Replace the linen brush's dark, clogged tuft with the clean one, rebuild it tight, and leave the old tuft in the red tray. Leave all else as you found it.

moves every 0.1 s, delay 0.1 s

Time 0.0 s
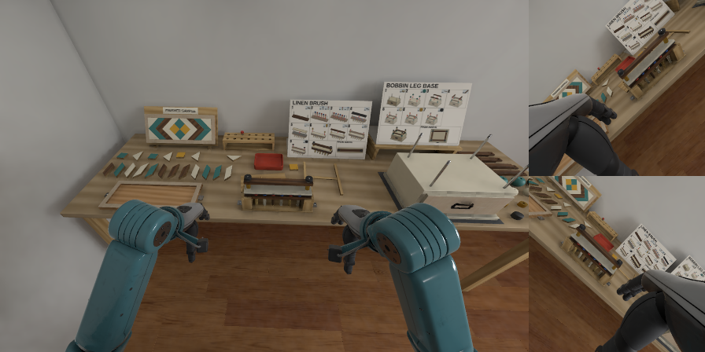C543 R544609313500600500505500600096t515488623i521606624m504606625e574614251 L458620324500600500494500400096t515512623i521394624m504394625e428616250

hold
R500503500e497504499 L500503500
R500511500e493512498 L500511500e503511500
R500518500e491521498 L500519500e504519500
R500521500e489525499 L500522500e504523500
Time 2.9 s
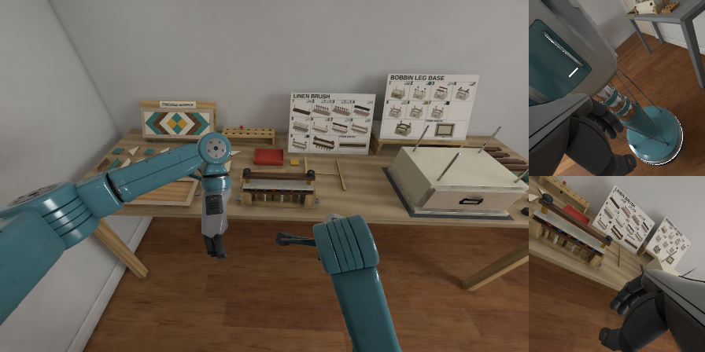C543 R535615312500600500547500588034t515523624i521572625m504573625e552616245 L473616316500600500495500600037t515479624i521427625m504427625e417570300

R498502501500503500500 L506500498500541501500e528466515
L505500498500529501500e519475508
R499501500500501500500 L502501499500516500500e511486504
hold
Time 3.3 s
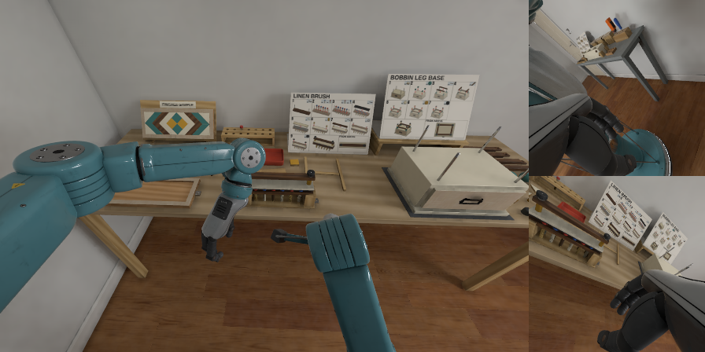C543 R534616313500600500550500586037t515521624i521573625m504573625e550616245 L475616316500600500547500588037t515479624i521427626m504427625e428555307

hold
hold
hold
B506500500
B516499500
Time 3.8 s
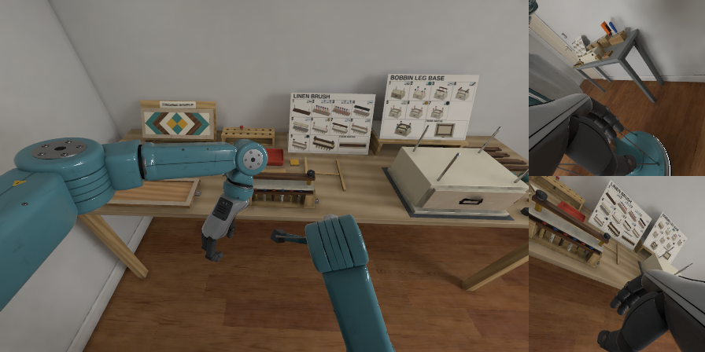C543 R534616313500600500551500586037t515521624i521573625m504573625e550616245 L475616316500600500549500587037t515479624i521427626m504427625e429554307

B527499501
L501501503 B538498501
B547498501
B554497501
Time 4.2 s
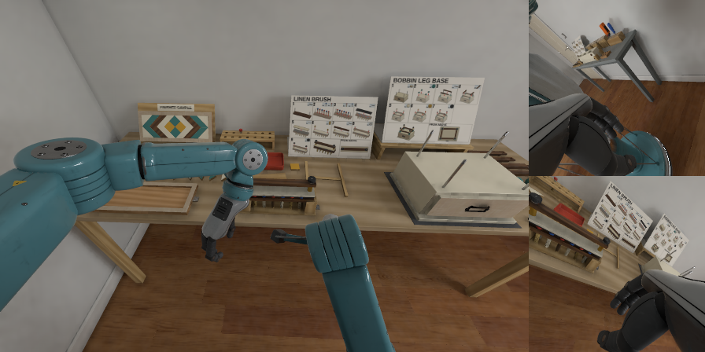C543 R534616313500600500551500586037t515521624i521573625m504573625e550616245 L475616316500600500549500587037t515479624i521427626m504427625e429554308

B560497502
R500500501 B563497502
B565497501
B564497501
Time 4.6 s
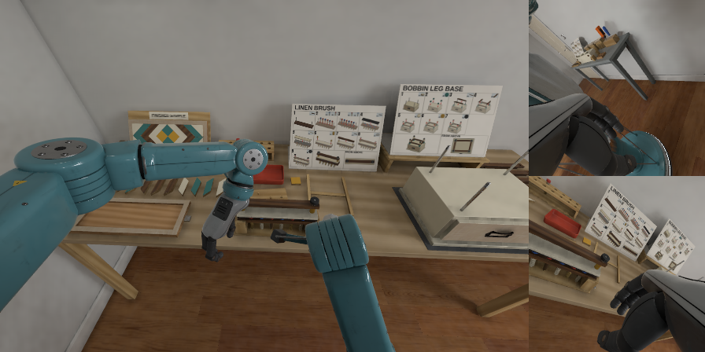C543 R534616313500600500551500586037t515521624i521573625m504573625e550616245 L475616316500600500549500587037t515479624i521427626m504427625e429554307

B561498502
B557498502
B551498501
B543498501
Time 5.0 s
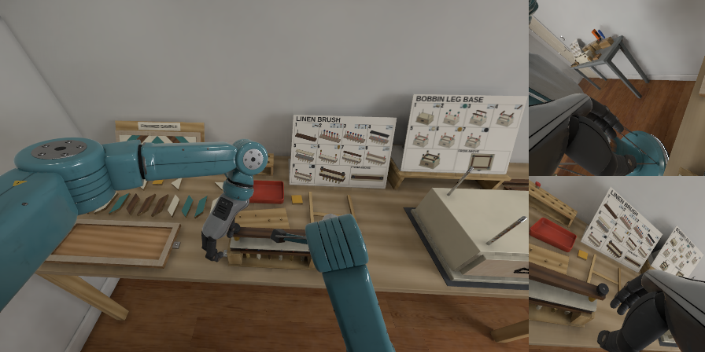C543 R534616313500600500551500586037t515521624i521573625m504573625e550616245 L475616316500600500549500587037t515479624i521427626m504427625e429554307

B533498501
B523499500
B512499500
hold
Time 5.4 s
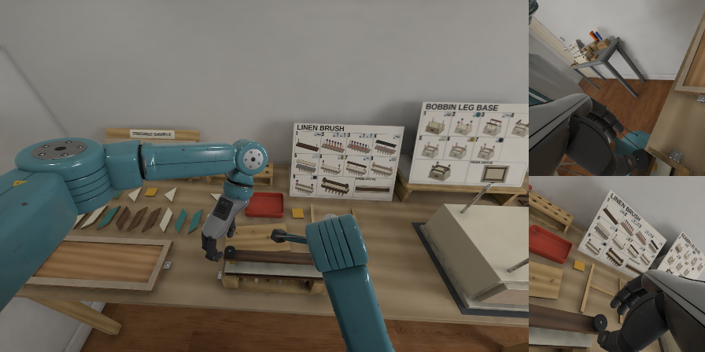C543 R534616312500600499551500586037t515521624i521573625m504573625e550616245 L475616316500600500548500587037t515479624i521427626m504427625e429554307

hold
hold
hold
hold
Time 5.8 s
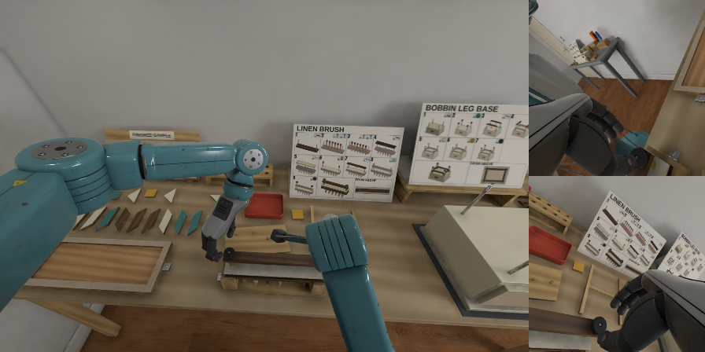C543 R534616313500600500551500586037t515521624i521573625m504573625e550616245 L475616316500600500549500587037t515479624i521427626m504427625e429554308

hold
hold
R503509501i500499500e510502497 L503509500t500498500i500502500e505500501
R506519502t500507499i500494499m500498499e520504494 L507518501t501490498i500508498m500503499e511500501
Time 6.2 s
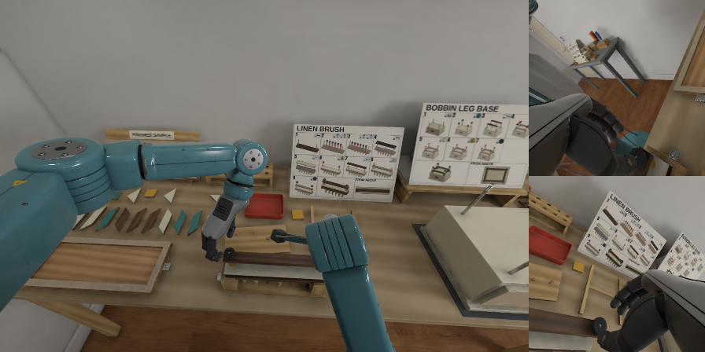C543 R534616313500600500551500586037t515521624i521573625m504573625e550616245 L475616316500600500549500587037t515479624i521427626m504427625e429554308

R507524502t500501500i500498500m500498500e519504490 L508522501500499500500t500498500i500503500m500501500e512505501
R506523501t500506500i500496500m500498500 L505522500t500490498i500507498m500504499e510509500
R502519500t501515497i500490498m500494499 L501519500t499503502i500497501m500501501
R500514500t500502500i500498500m500499500 L500514500t499504501
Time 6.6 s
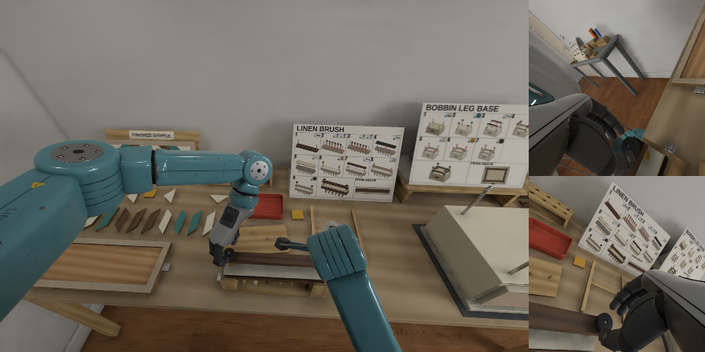C543 R536625313500600500551500586031t515524624i521570625m504571625e556617241 L477625316500600500548500588027t516473623i521433625m504429625e433556308

R500508501t500494501i500504501m500501501 L500508500
Rt500493501i500506501m500503501
Rt500494501i500504500
Rt500498500i500501500
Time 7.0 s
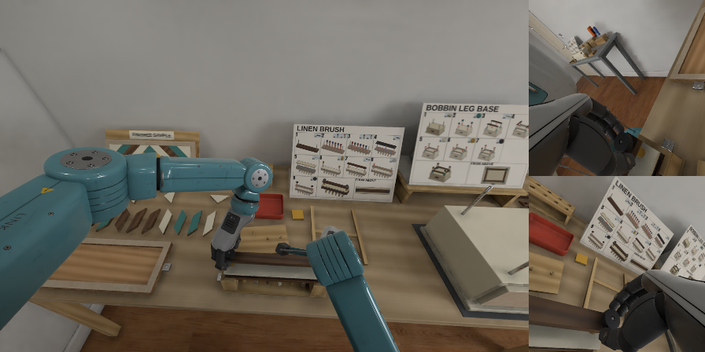C543 R537629313500600500551500586031t515524624i521570626m504570625e557618239 L478629316500600500548500588032t515477624i521429626m504429626e434558307

Rt500501500
Rt500501500
R500500500500499500500t500505500i500495500m500495500 L501500500500499500500t501495500i500506500m500506500
R500500500500497500500t500505500i500494500 L501500500500497500500
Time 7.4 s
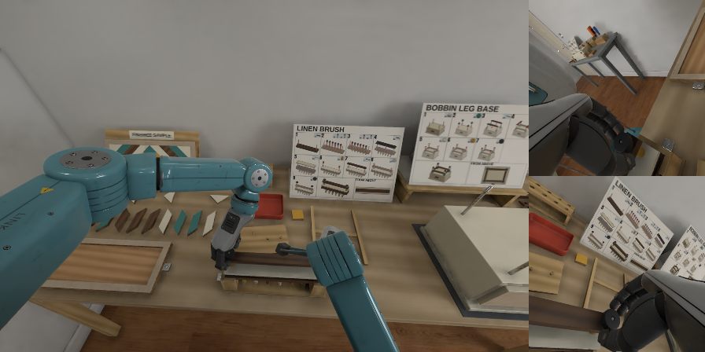C543 R537629313500600500551500586033t515523624i521571626m504571625e557618239 L478629316500600500548500588032t515477624i521430626m504430626e434558307

R500500500501493500500t500505500i500494500m500495500 L500500500500493500500t500495500i500506500m500506500
R500500500500488500500t500501500i500494500m500495500 L500500500500488500500t500496500i500501499m500504499
R500500500500476500500t500503499i500498499m500500499 L500500500500476500500t500499500
R501500500500458500500t500508498i500495498m500499499 L500500500500458500500t501495499i500507499e473504495
